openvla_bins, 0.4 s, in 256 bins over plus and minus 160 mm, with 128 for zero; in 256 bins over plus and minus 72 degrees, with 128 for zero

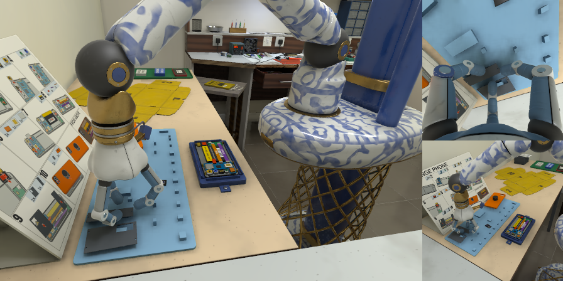R -155 125 471, -5 88 47, 70 37 -61, 30, tips 0 -23 133, 20 12 133, -19 11 132. Base. Camera 360, 5 -88 -47

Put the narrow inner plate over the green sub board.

128 135 131 128 129 128 52 128 128 128 128 128 128 128 128 128 128 128 128
